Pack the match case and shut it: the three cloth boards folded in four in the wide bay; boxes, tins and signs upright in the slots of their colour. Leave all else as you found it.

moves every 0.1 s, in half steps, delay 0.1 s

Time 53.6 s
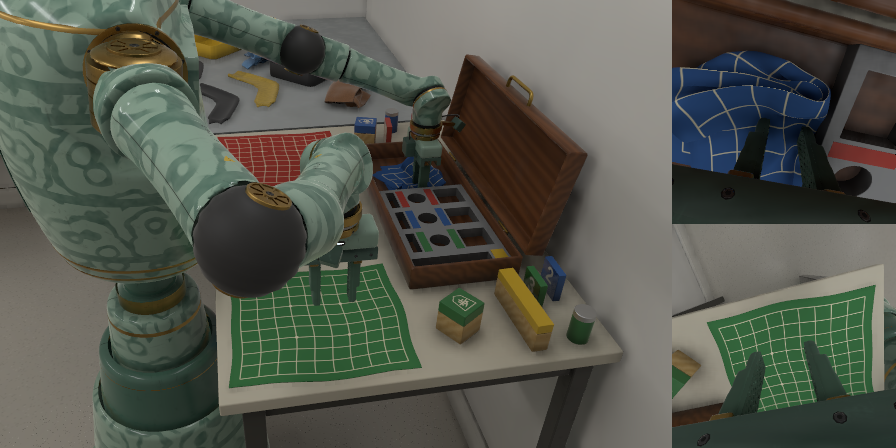C534 R501650420500600500401500483041e483575353 L550683557500600500518500402029e484600548

L498506502500500500494
hold
Le496506512
hold
L498506502500500500493
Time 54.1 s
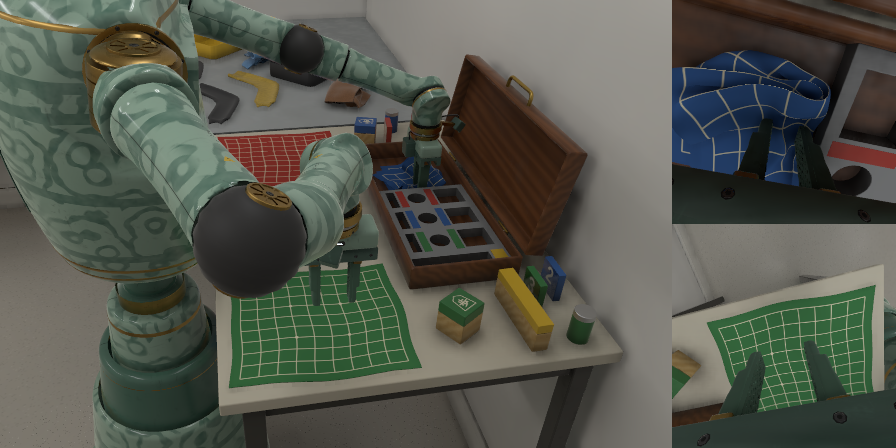C534 R501650420500600500401500483041e483575353 L550683557500600500518500402025e484600550

hold
hold
hold
L496506501500500500493
hold
hold
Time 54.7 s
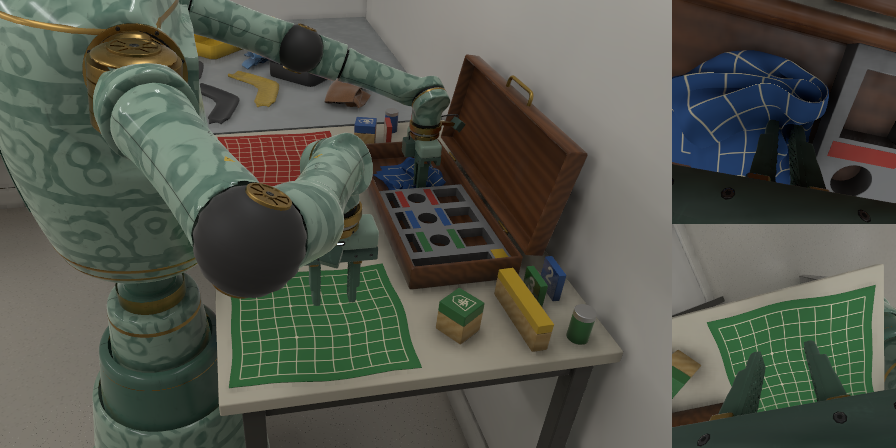C534 R501650420500600500401500483041e483575353 L550683557500600500518500402012e483601552

hold
L496506501500498502494
L496506503500498502494
L496506501500500500500
hold
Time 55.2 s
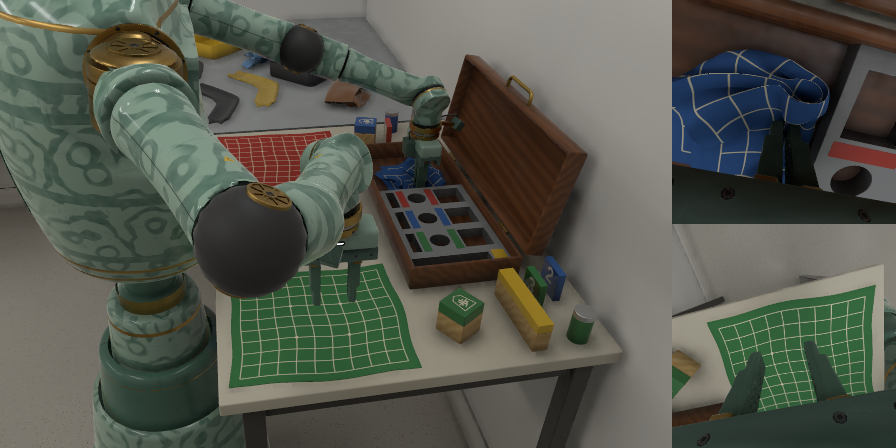C534 R501650420500600500401500483041e483575353 L550683557500600499519499402005e483601551

hold
hold
hold
hold
hold
hold
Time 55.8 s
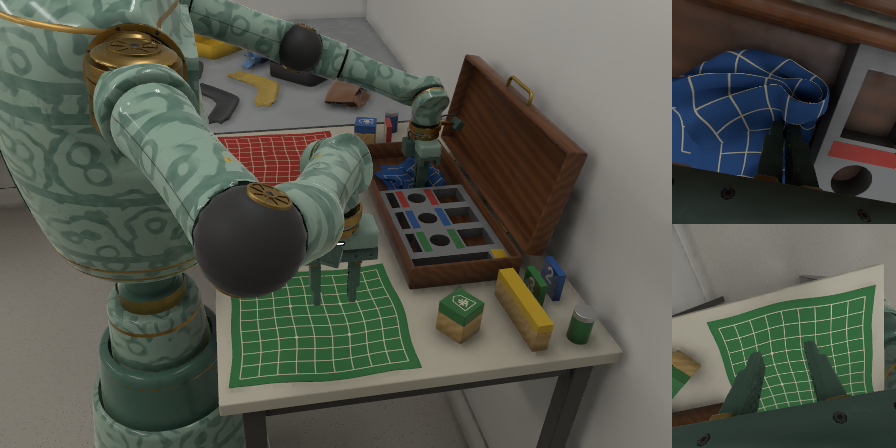C534 R501650420500600500401500483041e483575353 L550683557501600499519499402005e483601553

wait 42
L496506501500500502508
L496504501
hold
L498504504502500500500
L498502504502500500527
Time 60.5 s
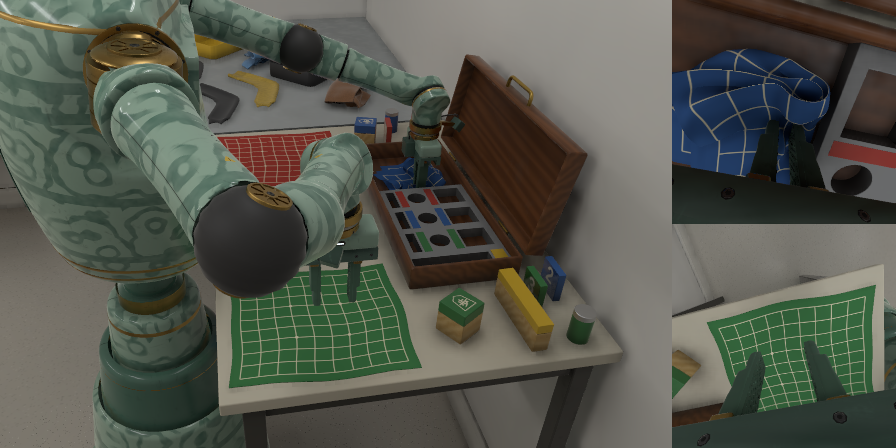C534 R501650420500600500401500483041e483575353 L550683557500600500519500402012e483601552

L496496503
L496482501500500500503
L496466503
L495458507
L490462515
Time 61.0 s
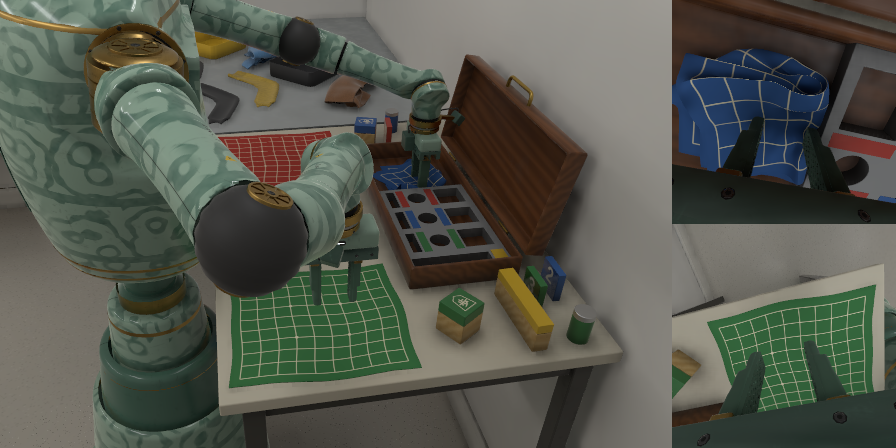C534 R501650420500600500401500483041e483575353 L549677558500600500518500402041e481599563

L489470525
L487478535
L487484541498500500503
L486486543
L487486541
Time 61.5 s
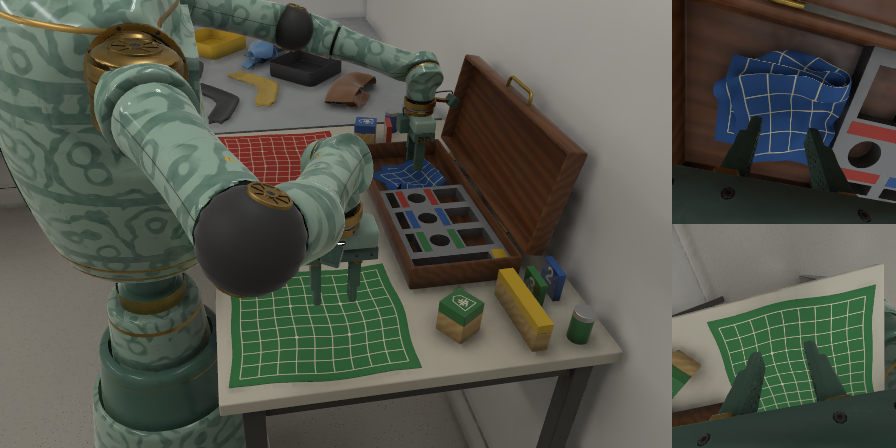C534 R501650420500600500401500483041e483575353 L546672566500600500518500402044e478596572

L485486540
L487488535
L491492523
L494496511500500500504
hold
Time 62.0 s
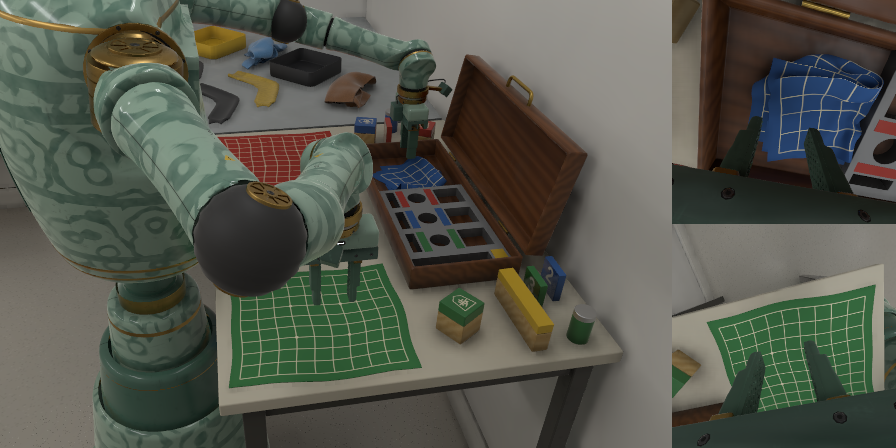C534 R501650420500600500401500483041e483575353 L544669574500600499518499402044e474594579

L500500502
L500500502500500500497
hold
hold
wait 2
L499502496
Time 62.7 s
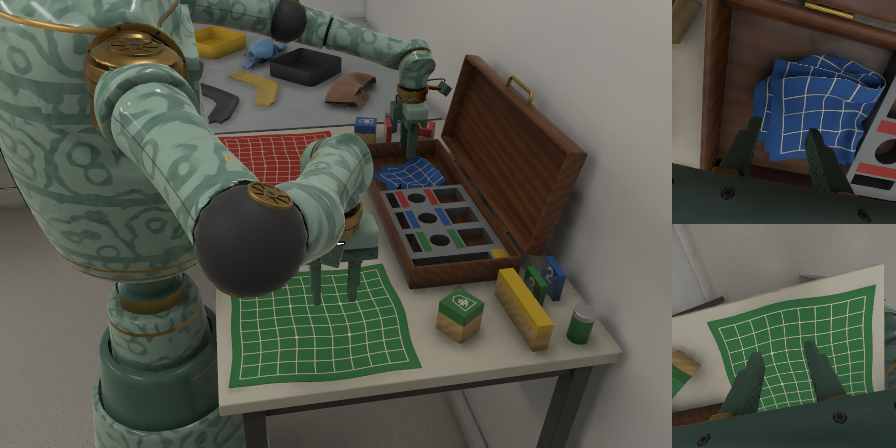C534 R501650420500600500401500483041e483575353 L544669575500600500518499402045e474594579

L499508492500500500505
L500516486
L500520482500498500507
L501524480
L500526482
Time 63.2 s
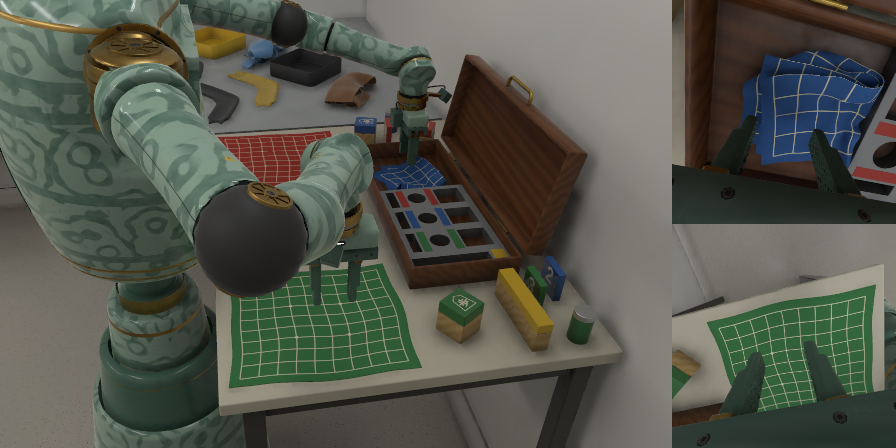C534 R501650420500600500401500483041e483575353 L544673571500600499519499402053e475596577

L500530484
L500530486
L499530492
L501528496500502500505
L500522498
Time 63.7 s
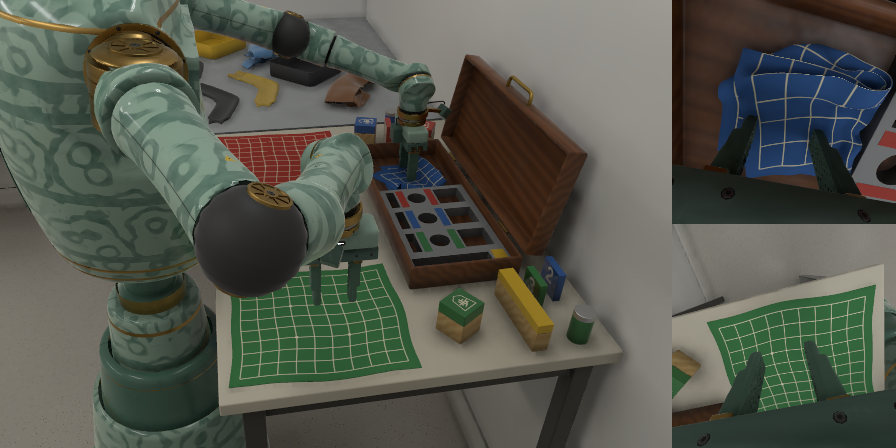C534 R501650420500600500401500483041e483575353 L544681568500600499519499402055e476600572

L500514498502500500496
L498508500
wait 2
L498506498
L498506498498500500500
hold
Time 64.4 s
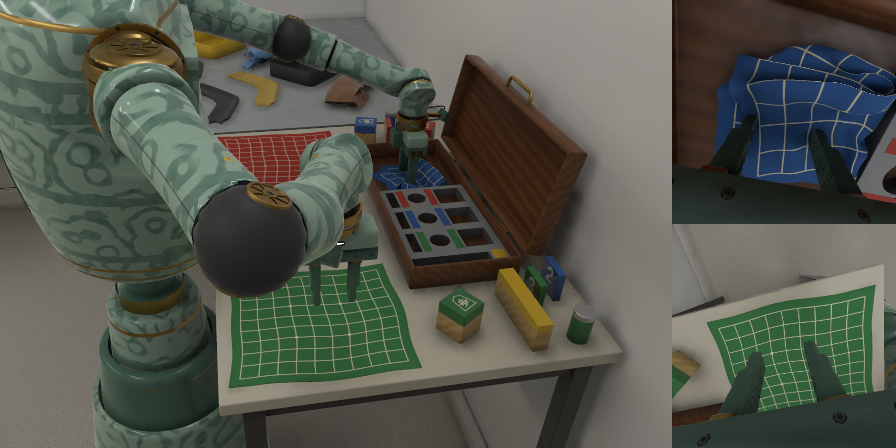C534 R501650420500600500401500483041e483575353 L544682568500600501519501402055e477601569

hold
L498506498498500500490
hold
hold
hold
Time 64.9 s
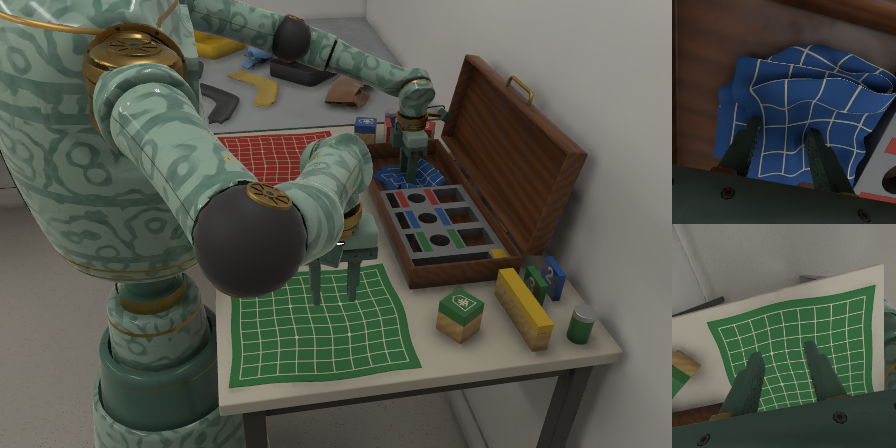C534 R501650420500600500401500483041e483575353 L544682568501600500519500402046e477601570

L498506498500500502490
L498506498500500502490
L498506498498500500490
L498506498498502500490
hold
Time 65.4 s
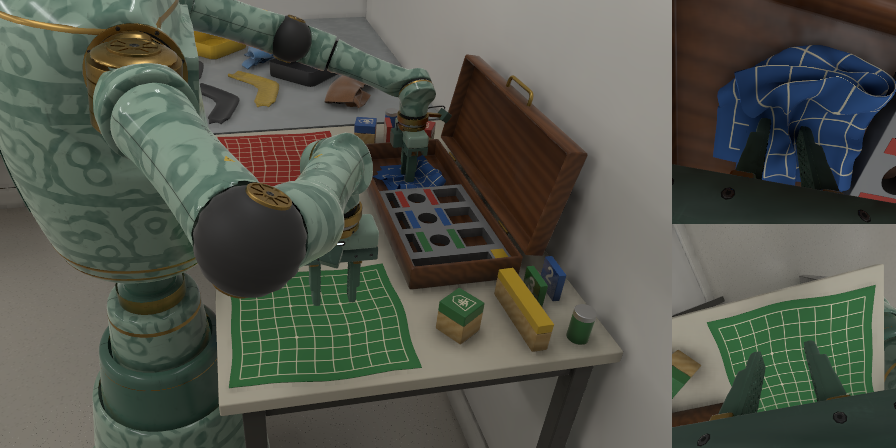C534 R501650420500600500401500483041e483575353 L544683568500600500519500402027e477601569

L498506498500500500490
L498506498498500500490
hold
L498506500500500500503
hold
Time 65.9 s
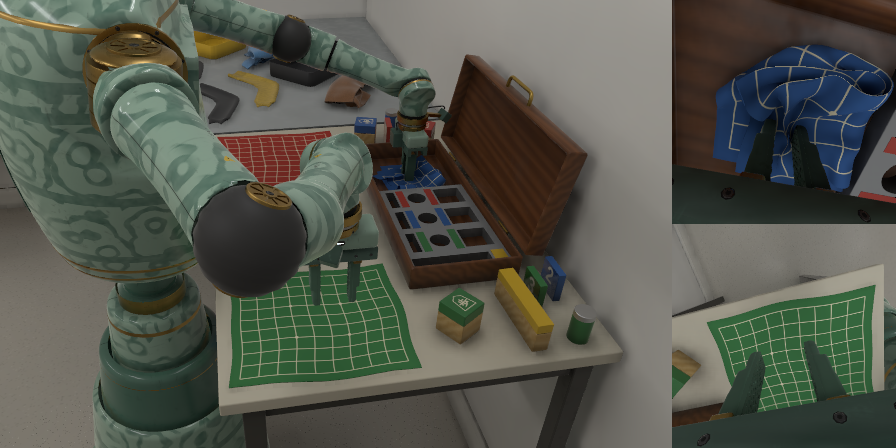C534 R501650420500600500401500483041e483575353 L544683568500600500518500402021e477601569

L498506500500500500490
L498506500498500502490
hold
L498506500500500500500
hold
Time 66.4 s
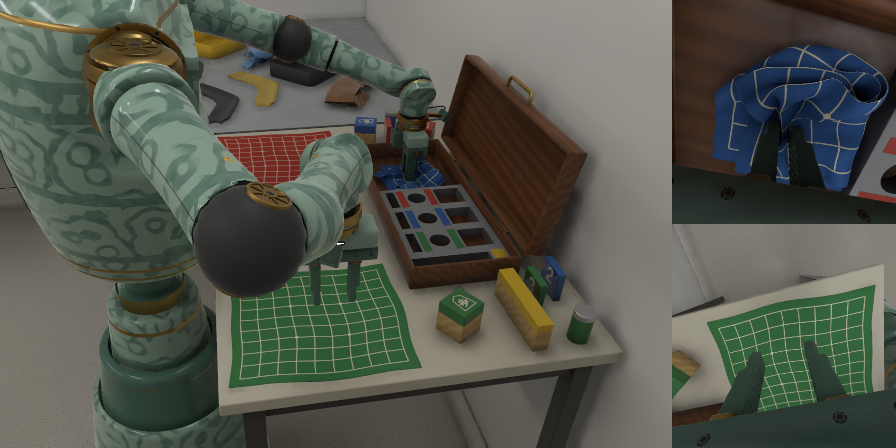C534 R501650420500600500401500483041e483575353 L544683568500600500519500402012e477601569

L498506500500500500494
L498506500500500502494
hold
L496506501500500500500
hold
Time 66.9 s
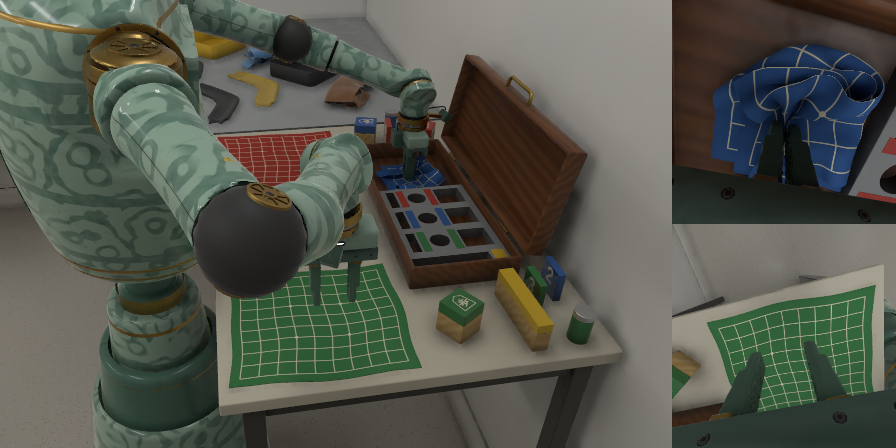C534 R501650420500600500401500483041e483575353 L544683568500600500519500402005e477601569

hold
L498506502500500502490
hold
hold
hold
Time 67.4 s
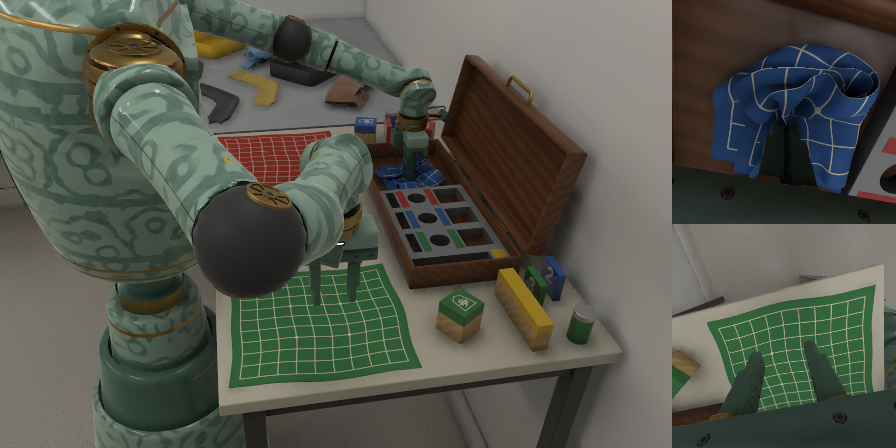C534 R501650420500600500401500483041e483575353 L544683568500600500518500402003e477601569

hold
L496506501500500500514
L496506501500500500510
L498506504
hold
L498504502500500500537
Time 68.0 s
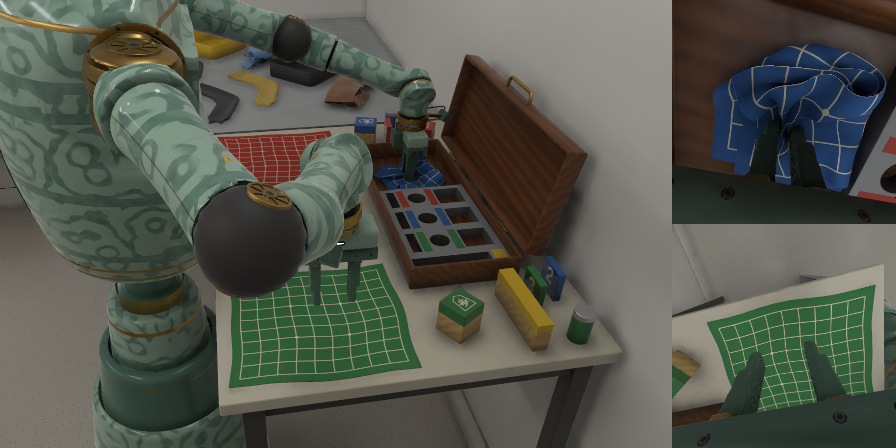C534 R501650420500600500401500483041e483575353 L544683568500600500518499402013e477601569

L496502503
L496488503500496500500
L493468505500492500500
L492458503500486500500
L488460500500482500500
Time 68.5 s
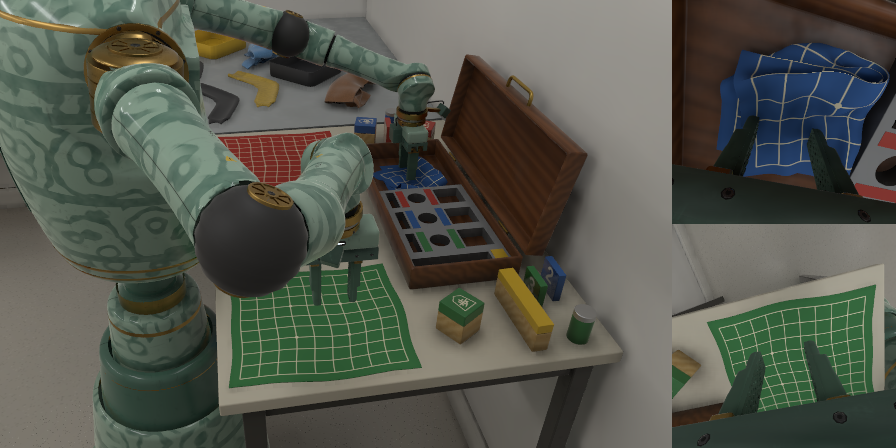C534 R501650420500600500401500483041e483575353 L543677568501600500524500403050e475599575

L488474500500476502500
L488488500500470502500
L488496500500466500496
L486498500500466500500
L488498500500466500500e487510510
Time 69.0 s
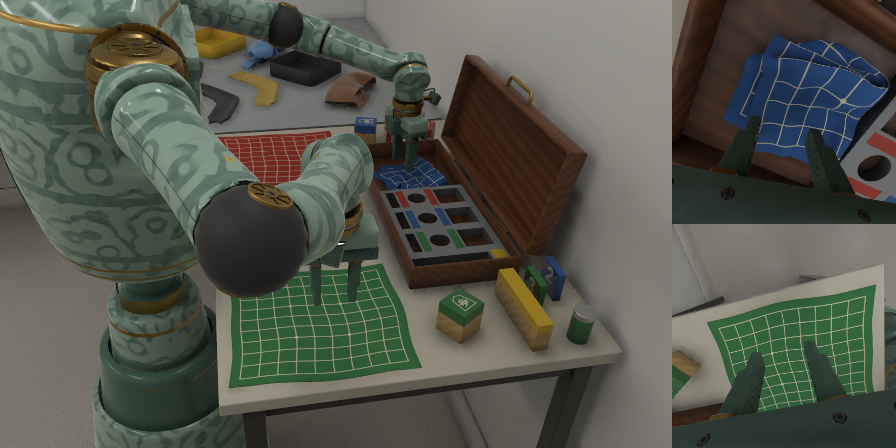C534 R501650420500600500401500483041e483575353 L540674568500600500546500411046e472598579

L488500500500466500500
L488500500500466500496
L488498500500466500500
L486498500500466500500
L486500500498466500500
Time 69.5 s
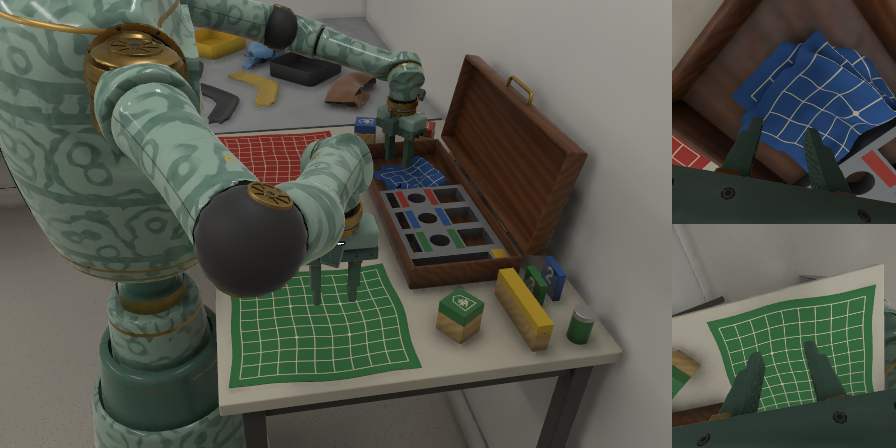C534 R501650420500600500401500483041e483575353 L537674569500600500573500432042e469600583

L488498500500466500496
L488498500500466500500
L488498498500468500500
L488500500500468500500
L490500501500474500500
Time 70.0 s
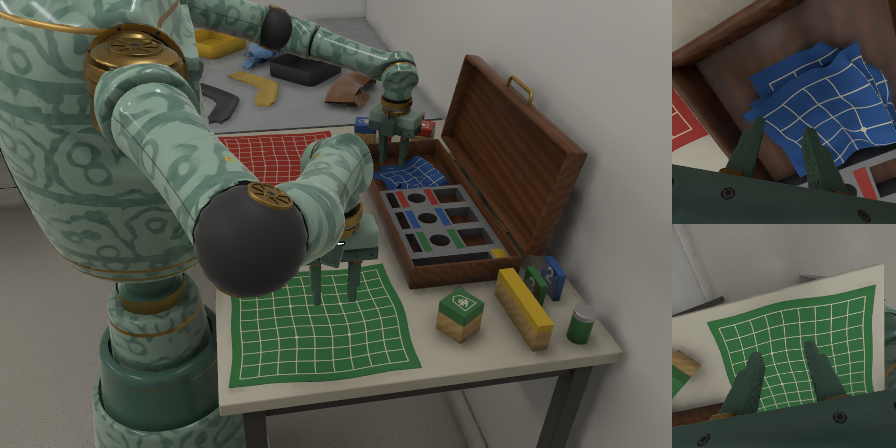C534 R501650420500600500401500483041e483575353 L534673569500600500590500456038e466601586

L492498501500482500500
L494498499500490500503
hold
L500500500500498500495
hold
